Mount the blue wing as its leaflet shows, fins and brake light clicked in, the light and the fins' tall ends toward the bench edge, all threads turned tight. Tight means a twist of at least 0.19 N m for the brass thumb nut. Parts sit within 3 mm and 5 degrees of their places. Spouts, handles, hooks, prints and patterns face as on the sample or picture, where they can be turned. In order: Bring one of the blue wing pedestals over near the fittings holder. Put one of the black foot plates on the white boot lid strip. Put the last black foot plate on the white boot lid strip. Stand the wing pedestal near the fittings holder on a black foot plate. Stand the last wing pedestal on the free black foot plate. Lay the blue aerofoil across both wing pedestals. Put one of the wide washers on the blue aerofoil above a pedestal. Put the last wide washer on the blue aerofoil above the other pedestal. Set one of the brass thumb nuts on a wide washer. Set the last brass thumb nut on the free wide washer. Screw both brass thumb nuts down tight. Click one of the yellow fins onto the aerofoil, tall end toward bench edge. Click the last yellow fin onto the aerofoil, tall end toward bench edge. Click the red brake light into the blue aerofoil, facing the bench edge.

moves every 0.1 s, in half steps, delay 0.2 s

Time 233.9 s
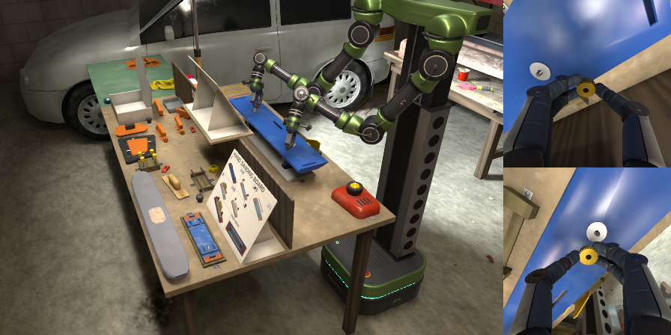C533 R501748791502600504541495591017t500482645i512516647m488518646e579717764 L537749681488599507467502406017t500518645i512484647m488483647e625719658

L509498574502512500500
L507498541
hold
hold
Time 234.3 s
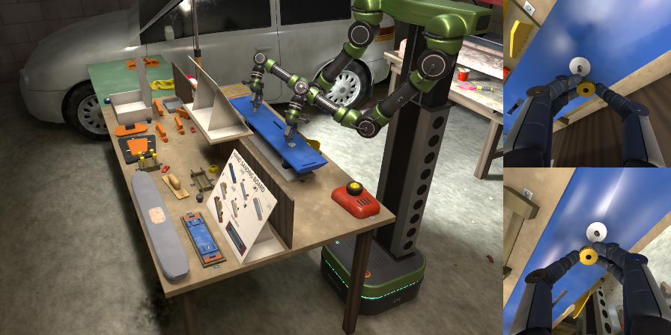C533 R501748791502600504541495591017t500482645i512516647m488518646e579717764 L538749698489599508459503409017t500518645i512484647m488483647e623716665

hold
hold
R497500517 L514498498502500498500
R489502532503498504500 L526502496
R484508539 L530508495
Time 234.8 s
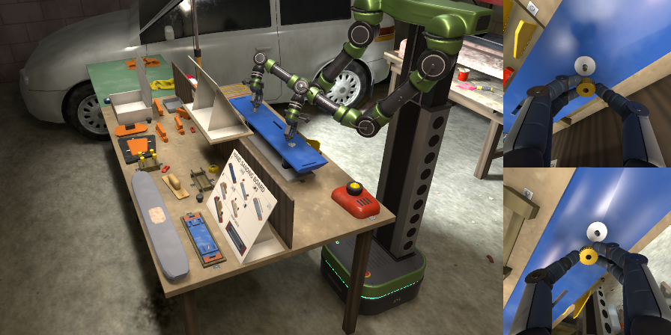C533 R501748791502600504541495591017t500482645i512516647m488518646e579717764 L538749699489599509458503409017t500518645i512484647m488483647e623716666

R488514535503498504500 L526514496500498498500
R492512524 L515512495
hold
L504502497
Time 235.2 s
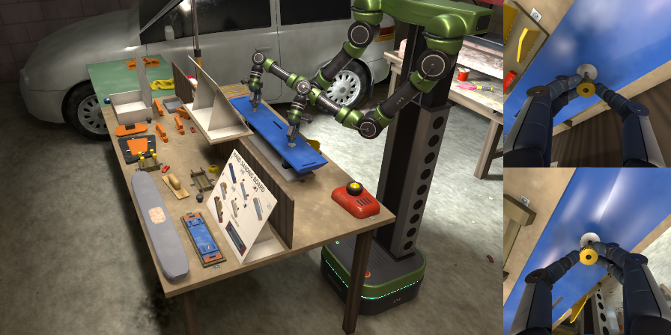C533 R498750796500600505540495592017t500482645i512516647m488518646e577715767 L542750699490599509458504409017t500518645i512484647m488483647e626717665

hold
hold
Lt500490497m500511496
R504498497502500502500 L504500499
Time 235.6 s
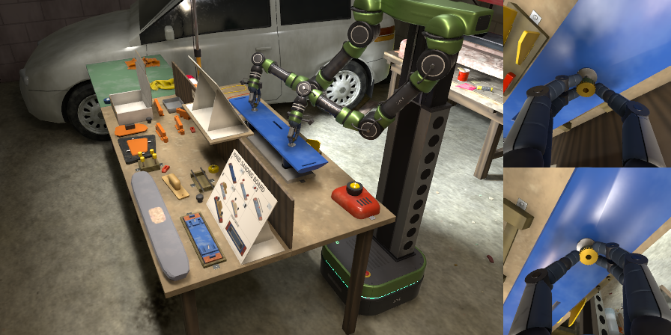C533 R498751798500600506540495592017t500482645i512516647m488518646e577715767 L542751698490599509459504409017t500518645i512484647m488483647e626718665

R504502497 L504504499
R504504497t500508497i500493497 L504508499
R504508497 L504510499
R504510497 L502510500
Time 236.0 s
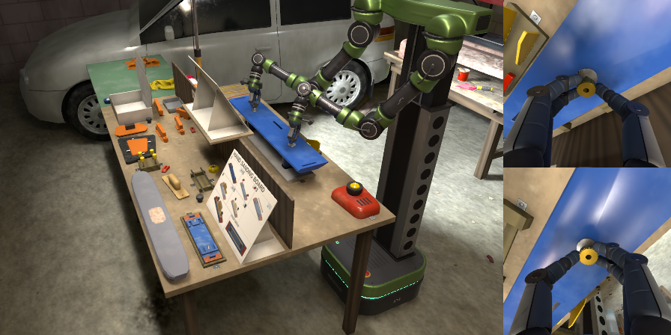C533 R498752798499600506540494592017t500482645i512516647m488518646e577715767 L542752698490599509459504409017t500518645i512485647m488484647e626718665

R504512499 L502510500
R504510499 L502508500
hold
R502496500 L502498500
